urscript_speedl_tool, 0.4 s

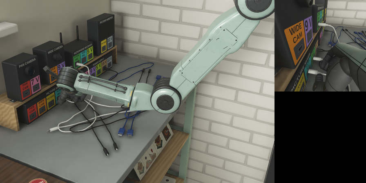R -277 685 1228, -45 85 29, 54 0 84, 9, tips 23 37 129, 23 76 131, 8 53 87, -14 49 79. Base. Camera 707, 1 46 89, 100 -2 0

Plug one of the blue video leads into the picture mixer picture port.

speedl(in_tool([-0.028, 0.011, -0.119, 0.00, 0.00, 0.00]), a=5)
rq_move(239)
set_thumb([0.000, 0.000, 0.000])
set_index([0.000, 0.000, 0.000])
set_middle([0.000, -0.003, 0.006])
set_ring([0.000, 0.000, -0.003])
set_base([0.000, 0.000, 0.000])
